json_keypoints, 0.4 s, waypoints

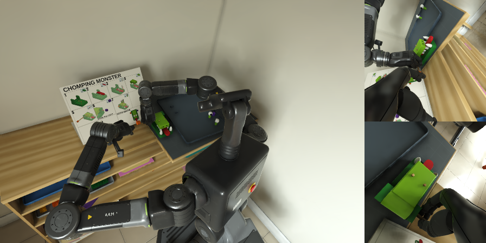R 585 -45 849, 50 -7 -87, -85 16 -50, 3, tips 16 37 125, 23 56 126, 7 55 126, -10 43 56, -22 41 51. L 517 160 903, 47 0 -88, 0 100 0, 96, tips 15 12 123, 24 -106 124, 6 -106 125, -10 -40 66, -21 -39 60. Base. Camera -86 457 1663, 46 -56 -69, -69 -71 12
{"right": {"points": [525.9, -37.3, 953.1, 595.2, -47.2, 855.0, 575.5, -43.5, 843.4], "thumb": [15.6, 37.2, 124.7], "index": [23.2, 55.6, 125.7], "middle": [6.8, 55.1, 126.3], "ring": [-10.0, 43.1, 56.0], "little": [-22.0, 41.4, 50.8]}, "left": {"points": [460.9, 160.4, 1009.1, 516.8, 218.3, 902.8, 517.1, 102.3, 903.1], "thumb": [15.1, 12.2, 123.0], "index": [23.6, -105.9, 124.3], "middle": [6.4, -106.2, 125.1], "ring": [-9.6, -39.9, 65.8], "little": [-21.3, -38.7, 60.0]}, "base": [0.0, 0.0, 0.000]}

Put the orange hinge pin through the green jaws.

{"right": {"points": [525.7, -36.9, 953.1, 594.7, -46.8, 854.7, 575.5, -43.2, 843.5], "thumb": [15.5, 35.9, 124.7], "index": [23.1, 56.6, 125.6], "middle": [6.6, 55.9, 126.1], "ring": [-10.3, 42.5, 55.8], "little": [-21.6, 41.5, 51.1]}, "left": {"points": [460.8, 160.4, 1009.1, 516.7, 218.3, 902.9, 517.0, 102.3, 903.2], "thumb": [15.1, 12.3, 122.7], "index": [23.7, -105.4, 124.8], "ring": [-9.6, -40.3, 65.5], "little": [-21.1, -38.6, 60.0]}, "base": [0.0, 0.1, 0.000]}
